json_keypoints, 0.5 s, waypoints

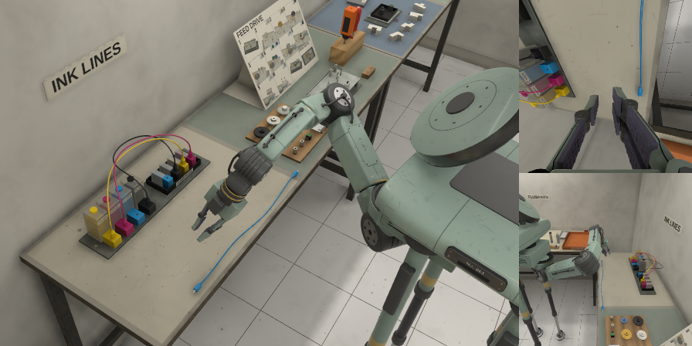R 566 339 137, 31 37 -87, -94 0 -34, 22. Base. Camera -79 922 1192, 45 -56 -70, -74 -67 6
{"arm": {"points": [528.5, 294.8, 242.3, 585.8, 339.4, 144.5, 546.8, 339.3, 130.4]}, "base": [0.0, 0.0, 0.000]}

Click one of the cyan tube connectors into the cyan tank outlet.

{"arm": {"points": [518.8, 377.5, 193.9, 536.1, 398.1, 75.1, 495.3, 390.4, 75.1]}, "base": [0.1, 0.0, 0.000]}
